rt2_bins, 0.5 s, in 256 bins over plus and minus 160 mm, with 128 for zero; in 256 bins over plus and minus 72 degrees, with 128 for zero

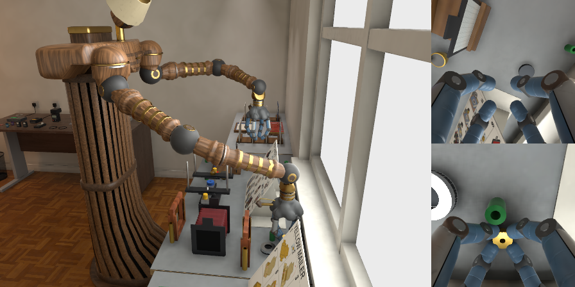R 830 -404 17, 0 0 -100, 71 71 0, 23, tips 0 -21 177, 20 0 177, -1 21 177, -22 -1 178. L 698 217 238, 0 -1 -100, 33 95 -1, 38, tips 0 29 179, 29 0 179, 0 -29 179, -29 0 179. Base. Camera 728 -1551 835, -14 93 -34, 99 15 -2

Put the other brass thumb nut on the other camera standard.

0 123 126 172 129 127 131 245 128 128 128 128 128 128 128 128 128 128 128 128 128 128 128 128 128 128 205 128 128 128 128 128 128 128 128 128 128 128 128 128 128 128
